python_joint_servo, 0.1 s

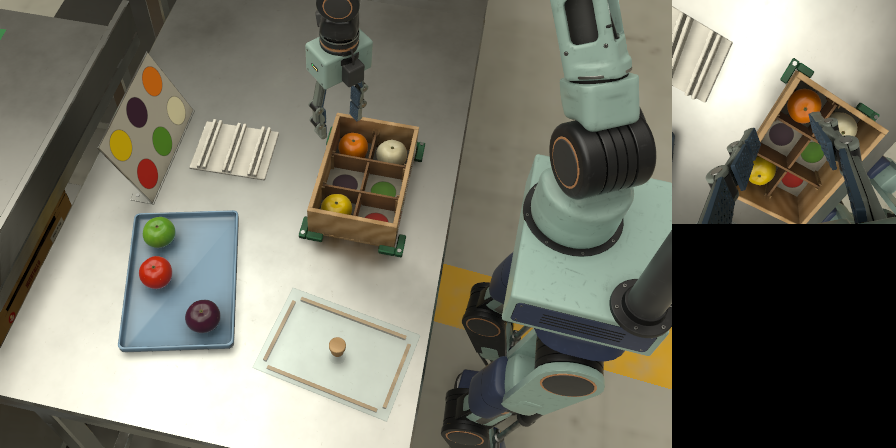R joints 59 37 47 113 -37 46 -131, 444 -157 133, 0 1 -100, -64 -77 -1, 64. Torso joints 435. Base. Camera 200 723 1174, 15 -53 -84, -96 -27 0
arm.servo_j([1.025, 0.638, 0.825, 1.981, -0.641, 0.805, -2.279])
arm.gripper.move(0.064)
torso.move(0.435)
base.move(0.000, 0.000, 0.000)

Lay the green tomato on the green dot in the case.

arm.servo_j([0.888, 0.694, 0.818, 1.888, -0.659, 0.861, -2.237])
